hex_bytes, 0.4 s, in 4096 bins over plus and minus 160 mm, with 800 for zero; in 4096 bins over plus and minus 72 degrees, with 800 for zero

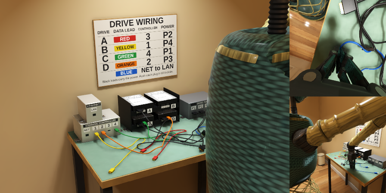R 308 596 1328, 11 99 8, -57 0 82, 3. Base. Camera 619, -1 30 95, 100 3 0

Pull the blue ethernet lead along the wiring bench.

7A37AE7D682D802802FFF800800800
